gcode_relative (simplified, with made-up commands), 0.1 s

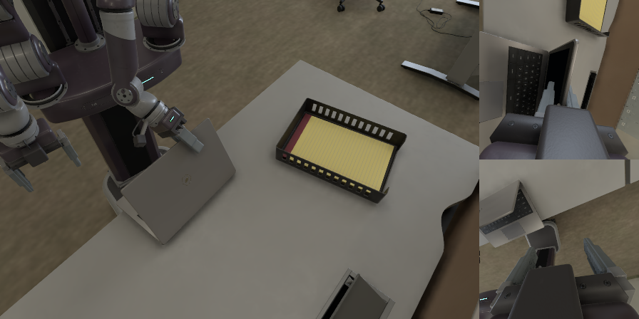R 345 -263 267, 1 0 -100, 0 -100 0, 94. L 402 58 155, 60 38 -70, 71 15 69, 21. Camera 907 -196 859, -46 37 -81, 63 78 0

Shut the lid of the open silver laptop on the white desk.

T1 G91 G1 X0.1 Y0.0 Z0.0
T2 G91 G1 X-9.4 Y-2.0 Z-7.4 A0.2 B-1.0 C-0.1 S13.3
